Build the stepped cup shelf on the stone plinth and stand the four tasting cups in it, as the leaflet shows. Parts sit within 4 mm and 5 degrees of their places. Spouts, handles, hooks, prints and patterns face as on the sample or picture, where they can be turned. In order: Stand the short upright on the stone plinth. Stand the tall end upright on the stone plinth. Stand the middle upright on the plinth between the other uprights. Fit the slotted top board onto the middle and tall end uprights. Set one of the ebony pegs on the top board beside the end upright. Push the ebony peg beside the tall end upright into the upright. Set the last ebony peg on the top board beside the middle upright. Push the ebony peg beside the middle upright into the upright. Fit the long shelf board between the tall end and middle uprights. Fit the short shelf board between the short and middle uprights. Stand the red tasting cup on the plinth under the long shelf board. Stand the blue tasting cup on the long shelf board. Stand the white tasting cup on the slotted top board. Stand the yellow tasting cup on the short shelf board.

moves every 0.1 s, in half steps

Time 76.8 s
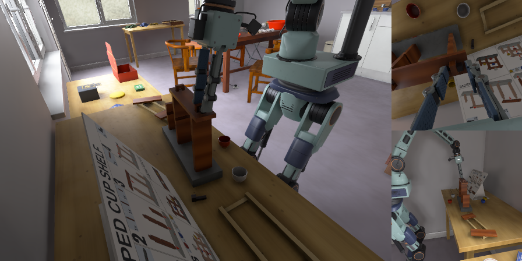C533 R502551365480598492540500408038e569443428

R500484500
R502468501
R504456502
R504456502
R502464501
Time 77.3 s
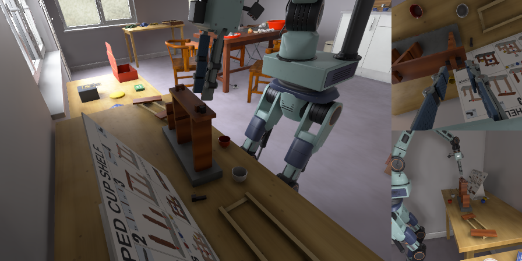C533 R503543365480598492540500408038e572441431

R500476500
R500488500
hold
hold
hold
B505495500
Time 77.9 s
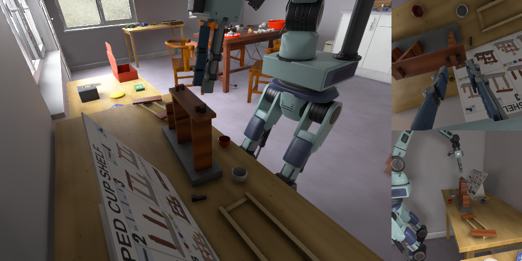C533 R503540365480598492540500408038e572440432

B512488500
B520480500
B526474500
B530470500
B530470500
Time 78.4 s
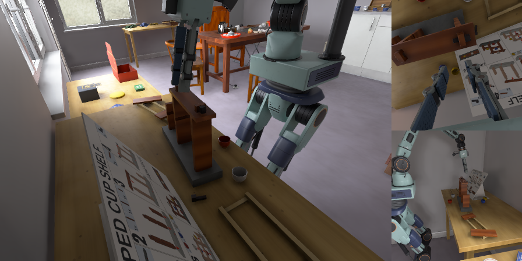C533 R488540369480598492539500408038e557440435

B528473500
B522478500
B514486500
B506494500
hold
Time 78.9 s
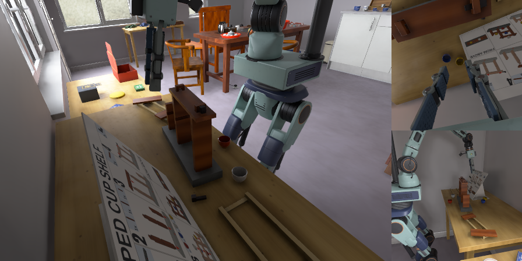C533 R473540372481598492539500408038e542440439

hold
hold
hold
hold
R505514489502502496491
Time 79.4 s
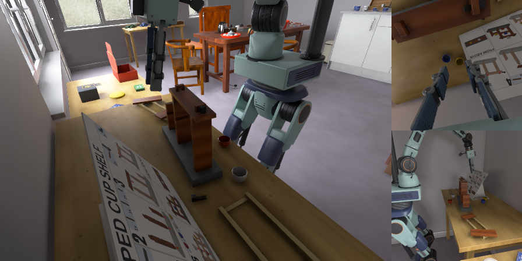C533 R474540371481598492539500408038e543440438

R511532479501504492500
R517554464503508488500
R523570455504510484500
R529584445504510480500
R531590441505512478500
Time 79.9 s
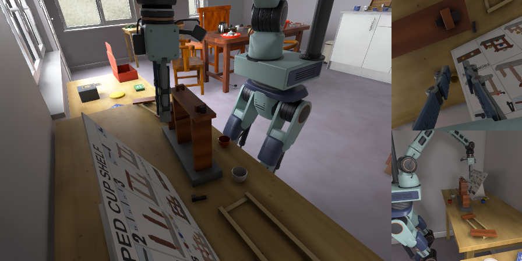C533 R480558360495600497531498405029e535450426

R532594440507514477500
R532592440507512479500
R532590440505512478500
R529584445506512481500
R521572461504508486500
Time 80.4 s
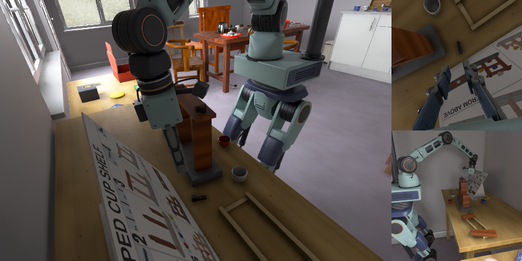C533 R488582344515599503520500402029e525474408

R514560478501504492500
R506544492
R503530497
R503514499
hold
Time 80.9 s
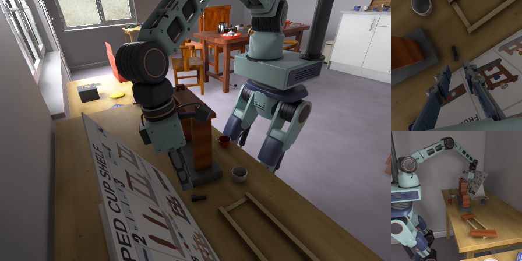C533 R489591342517598503519500402029e522483404

hold
hold
R501518503500502500500
R503538503500504500500
R505552504500504500500
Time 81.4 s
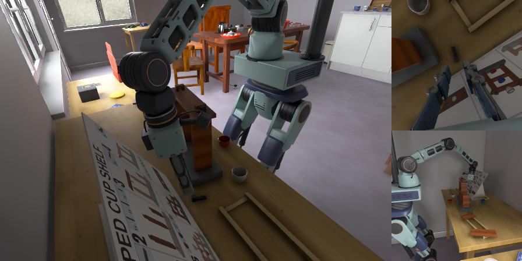C533 R490597343517598503517500401029e522485404

R506552502500504500500
R506544502
R503534499
R502528501
R502522501
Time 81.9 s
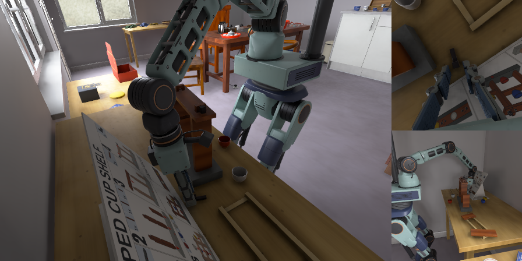C533 R491607343518598503516500401029e521490402

R502512501
hold
R500500500
R500500500
R500500500500502500471
hold
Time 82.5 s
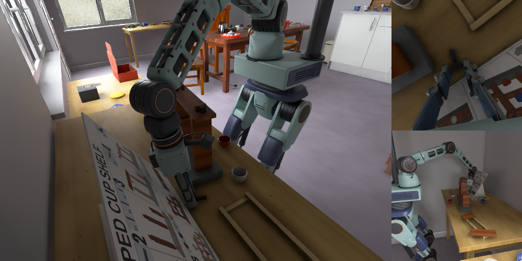C533 R491608343518598503515500401026e521491402

hold
hold
hold
hold
hold
hold
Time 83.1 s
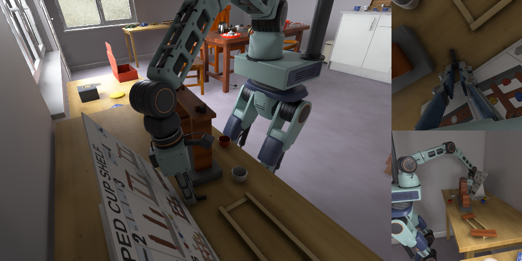C533 R491608343518598503515500401012e521491402

R500480500
R498458499
R496442500500502500500
R492434503500506500500
R477422508502514501500
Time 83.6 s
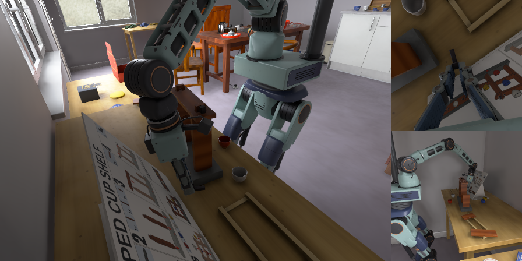C533 R490597343517598502513500401012e522484404

R462412514501520503500
R452406526501528503500
R450402536501536503500
R452404547501542503500
R458410558501546503500
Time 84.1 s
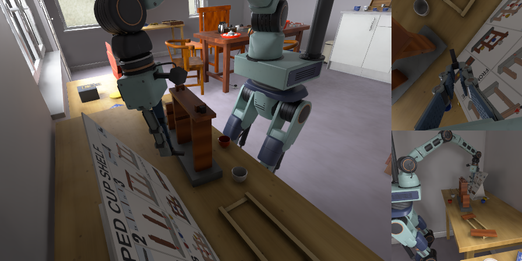C533 R478571351514599498483500401012e523469414

R465418568500548500500
R471424579500548500500
R482434590500548500500
R490442598500548500500
R499454601501546498500
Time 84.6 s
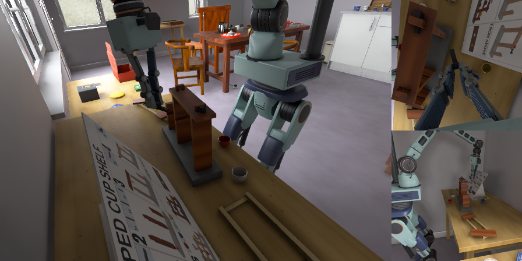C533 R472551374511599490441499419012e530450430

R505464608501546498500
R513474616501544498500
R520480614499540497500
R522488609499536497500
R523498601500532496500
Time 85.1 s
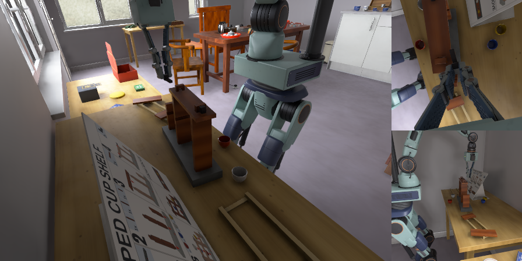C533 R476544404507599485414498449012e542436449

R521516574502524496500
R516532544501516498500
R509536515
R504530500
R502516496
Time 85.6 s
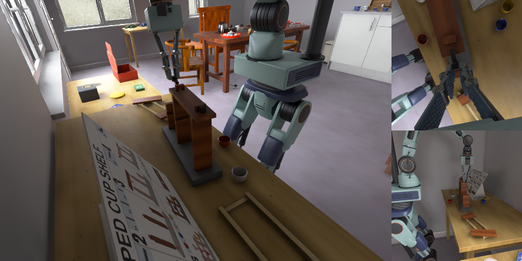C533 R480551415507598484408500461012e544435454

hold
hold
R502508496
R502514494
R504510491
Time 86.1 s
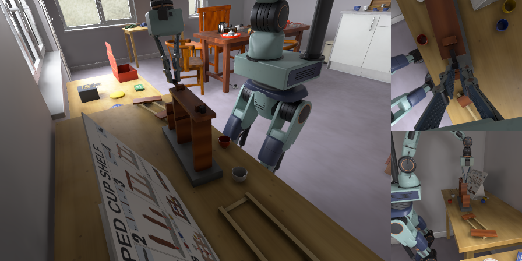C533 R480553415507598484408500460012e544435453

R506504492
R505502493
R503502493
R503502493
R503502493
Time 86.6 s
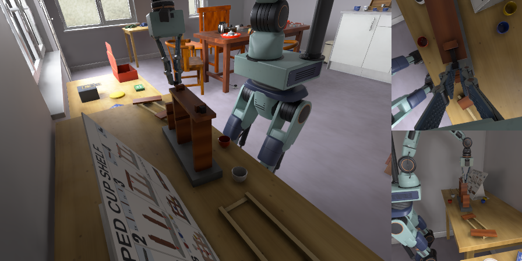C533 R481553412507598484408500460012e544435452

hold
hold
hold
R501502498500500500516
hold
hold
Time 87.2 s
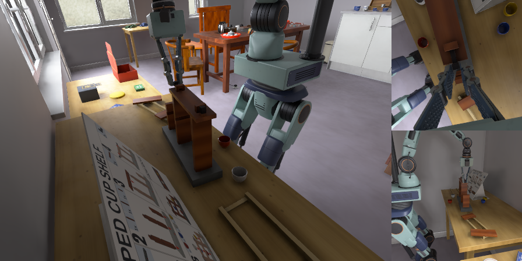C533 R481554412507598484408500460022e544435452

hold
hold
hold
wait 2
R500482500499496502540
R503468499500490504500
